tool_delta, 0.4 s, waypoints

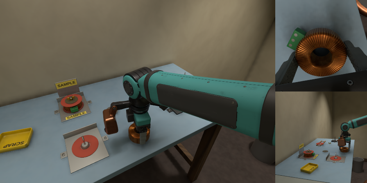R 8 477 396, 0 100 0, 26 0 -97, 84. Camera 506, 0 58 81, 100 0 0

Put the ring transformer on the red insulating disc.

R469502430501500541489
